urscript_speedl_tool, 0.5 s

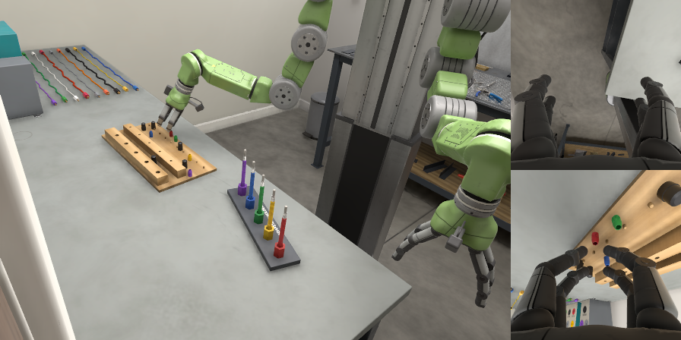R -271 609 1215, -42 91 6, -15 0 -99, 22, tips 18 -19 147, 18 19 147, -18 19 147, -18 -19 147. L 378 494 469, 0 100 0, -76 0 65, 126, tips 18 74 147, 18 -74 147, -18 -74 147, -18 74 147. Base. Camera 670, 4 54 84, 100 -8 0

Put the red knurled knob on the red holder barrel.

speedl(in_tool([0.009, 0.000, 0.019, 0.00, 0.00, 0.00]), a=5) # right
rq_move(209) # right
set_thumb([0.000, 0.000, 0.000]) # right
set_index([0.000, 0.000, 0.000]) # right
set_middle([0.000, 0.000, 0.000]) # right
set_ring([0.000, 0.000, 0.000]) # right
speedl(in_tool([0.000, 0.000, 0.000, 0.00, 0.00, 0.00]), a=5) # left
rq_move(0) # left
set_thumb([0.000, 0.000, 0.000]) # left
set_index([0.000, 0.000, 0.000]) # left
set_middle([0.000, 0.000, 0.000]) # left
set_ring([0.000, 0.000, 0.000]) # left
set_base([0.000, 0.000, 0.000])
